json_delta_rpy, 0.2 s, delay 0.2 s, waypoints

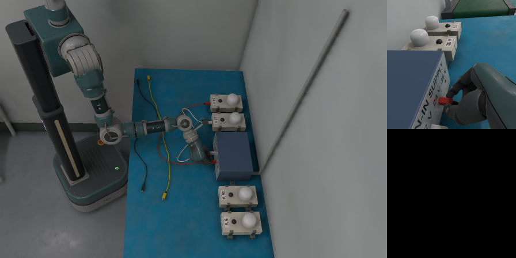R 423 -588 802, 55 -41 -73, -60 -80 0, 2, tips 12 36 124, 16 60 126, 7 45 63, -10 43 56, -22 42 51. Base. Camera -194 -1138 2224, 37 43 -82, 83 -55 9

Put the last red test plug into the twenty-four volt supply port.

{"arm": {"position": {"x": 0.1, "y": -0.4, "z": -0.4}, "rotation": {"roll": 0.0, "pitch": 0.3, "yaw": 0.3}, "grip": 0.10, "thumb": {"thumb_x": 1.3, "thumb_y": -6.5, "thumb_z": -0.2}, "index": {"index_x": -0.9, "index_y": 5.8, "index_z": -0.1}, "middle": {"middle_x": 0.0, "middle_y": 0.0, "middle_z": 2.0}, "ring": {"ring_x": 0.0, "ring_y": -2.0, "ring_z": 2.0}, "little": {"little_x": 0.0, "little_y": -0.5, "little_z": 2.0}}, "base": {"forward": -0.2, "left": 0.1, "turn_left": 0.0}}
